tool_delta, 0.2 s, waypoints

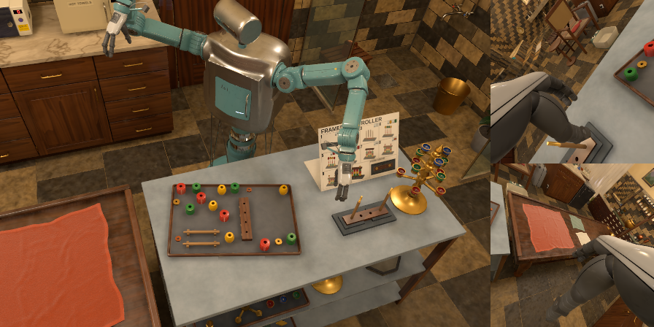R -443 966 1449, 0 100 0, -51 0 -86, 96, tips 15 -12 123, 21 106 124, 4 106 125. L 453 1262 993, 0 100 1, -4 -1 100, 54, tips 15 -12 124, 24 -81 125, 6 -82 125. Base. Camera 2281, 5 75 66, 100 -7 0

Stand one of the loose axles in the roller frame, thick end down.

R500500500 L500500500500500500501t500500500i500499500m500500500 B502499500
